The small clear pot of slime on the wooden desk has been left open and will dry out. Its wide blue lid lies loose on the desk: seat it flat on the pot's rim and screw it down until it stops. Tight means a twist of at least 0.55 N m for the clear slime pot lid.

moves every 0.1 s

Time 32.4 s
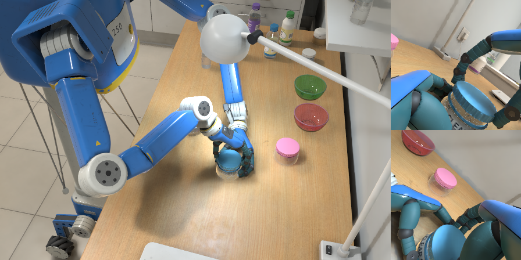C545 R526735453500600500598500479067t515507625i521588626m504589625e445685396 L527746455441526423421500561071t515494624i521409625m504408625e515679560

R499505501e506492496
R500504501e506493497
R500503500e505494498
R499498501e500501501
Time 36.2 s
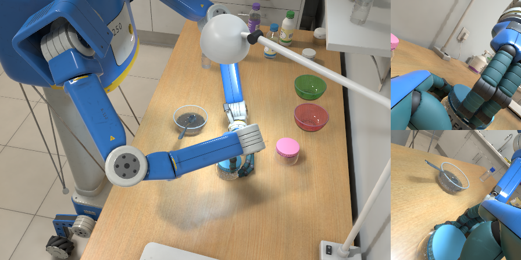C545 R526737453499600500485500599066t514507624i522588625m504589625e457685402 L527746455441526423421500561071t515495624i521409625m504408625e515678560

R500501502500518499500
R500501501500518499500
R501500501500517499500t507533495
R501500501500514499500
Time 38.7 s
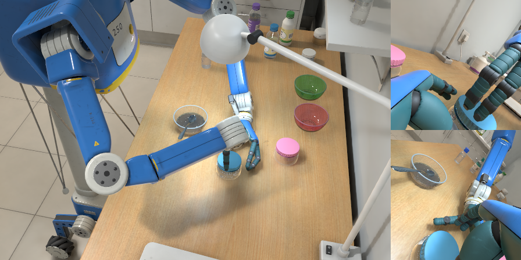C545 R525728453506600500518499598090t515494624i521600626m505600626e447684396 L532740460441531425422500562096t515510624i521398626m504397625e520671567

R481458502500500482500 L510467516504500497500
R477463502500500482500 L508468513503500497500
R476470502500500484500 L506473510502500498500
R478478502499500487500 L504478507501500499500
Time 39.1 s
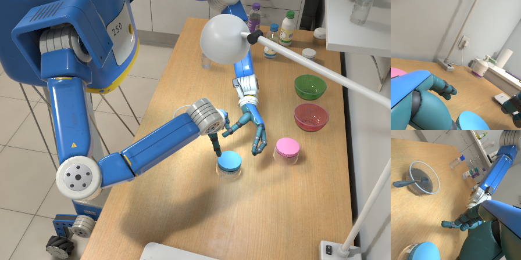C545 R519714454526597499518496598090t515494624i521600626m505600626e433680389 L535730465442536427421500562096t515509624i521398626m504397625e523660575

R482485501499500491500 L503483505501500499500
R490492501500500495500
L500496501
hold
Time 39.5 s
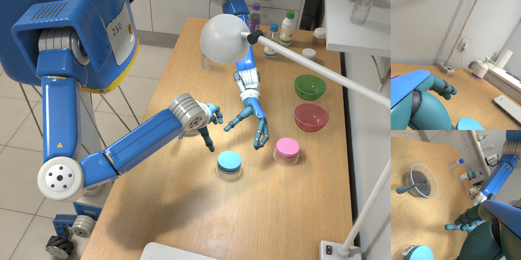C545 R514709454537593499517494598090t515494624i521600626m505600626e426678388 L536725467443537427421500562096t515508624i521398626m504397625e524657577

hold
R499499501
L499498501
R498499501
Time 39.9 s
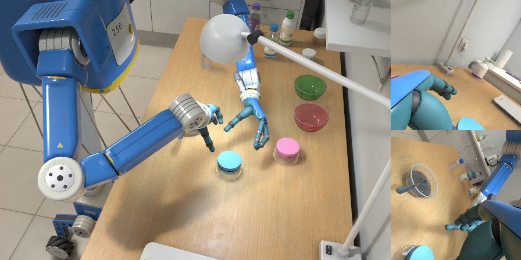C545 R514709454537593499517494598090t515494624i521600626m505600626e426678388 L536725467443537427421500562096t515509624i521398626m504397625e524657577

hold
hold
hold
hold
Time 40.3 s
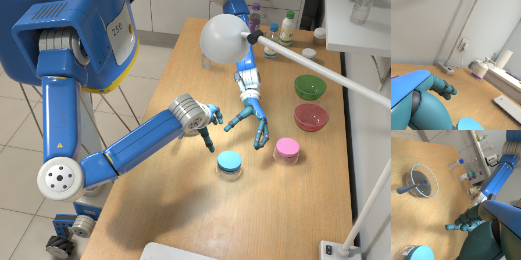C545 R514709454537593499517494598090t515494624i521600626m505600626e426678388 L537725466443537427421500562096t515509624i521398626m504397625e524657577

hold
hold
hold
hold
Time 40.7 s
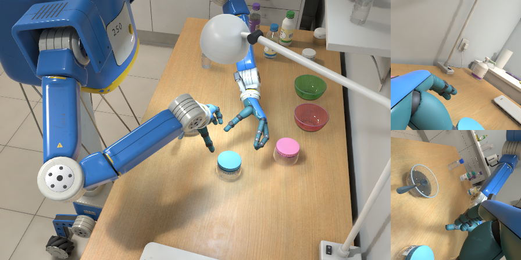C545 R514709454537593499517494598090t515494624i521600626m505600626e426678388 L537725467443537427421500562096t515509624i521398626m504397625e524657577

hold
hold
hold
hold
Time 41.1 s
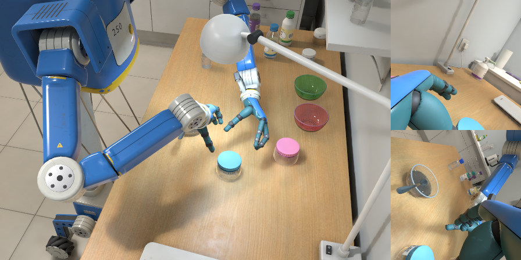C545 R514709454537593499517494598090t515494624i521600626m505600626e426678388 L537725467443537427421500562096t515509624i521398626m504397625e524657577

hold
hold
hold
hold
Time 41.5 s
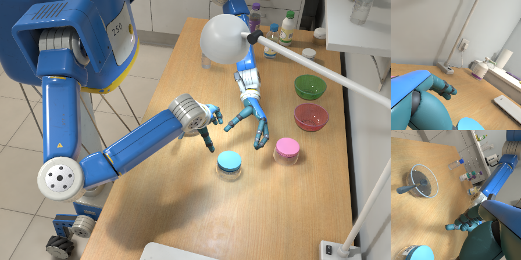C545 R514709454537593499517494598090t515494624i521600626m505600626e426678388 L537725467443537427421500562096t515509624i521398626m504397625e524657577

done
